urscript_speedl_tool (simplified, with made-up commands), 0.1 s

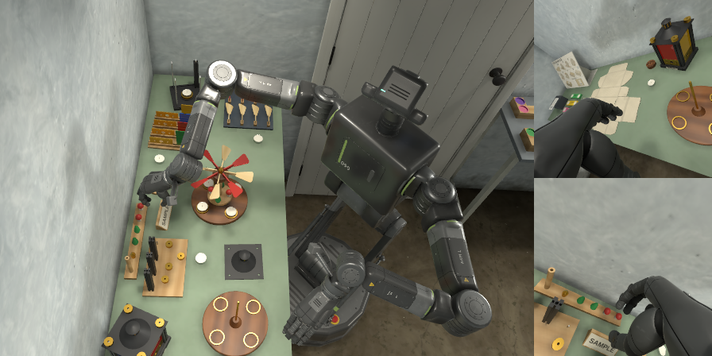R -222 1304 802, 1 100 0, -99 0 14, 32, tips 15 23 124, 24 70 125, 6 71 126, -10 40 66, -22 39 59. L 221 1235 423, 0 100 0, 74 0 67, 96, tips 15 12 123, 21 -106 124, 4 -106 125, -13 -107 122, -28 -104 102. Base. Camera 1521, 8 81 57, 99 -10 0

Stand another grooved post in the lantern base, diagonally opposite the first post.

right: speedl(in_tool([0.221, -0.003, 0.041, 0.00, 0.01, -0.43]), a=5)
right: rq_move(171)
right: set_thumb([0.000, 0.000, 0.000])
right: set_index([0.000, 0.000, 0.000])
right: set_middle([0.000, 0.000, 0.000])
right: set_ring([0.000, 0.000, 0.000])
right: set_little([0.000, 0.000, 0.000])
left: speedl(in_tool([0.000, 0.000, 0.000, 0.00, 0.00, 0.00]), a=5)
left: rq_move(0)
left: set_thumb([0.000, 0.000, 0.000])
left: set_index([0.000, 0.000, 0.000])
left: set_middle([0.000, 0.000, 0.000])
left: set_ring([0.000, 0.000, 0.000])
left: set_little([0.000, 0.000, 0.000])
set_base([0.000, 0.000, 0.00])
